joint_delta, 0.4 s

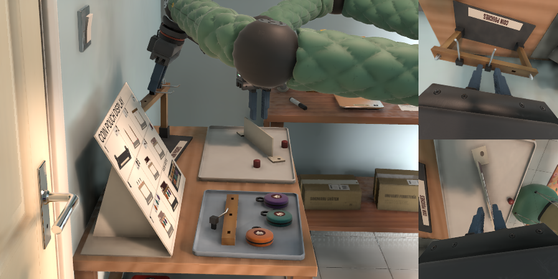R joints 102 54 -101 124 -86 85 -46, 645 -205 92, 0 0 -100, -90 -43 0, 20. L joints 100 13 -92 83 80 -82 -115, 900 -136 178, 34 -3 -94, 9 100 0, 26. Torso joints 468. Camera 597 1504 611, 10 -94 -33, -99 -10 1

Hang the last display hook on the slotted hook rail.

L508525517535511476590500
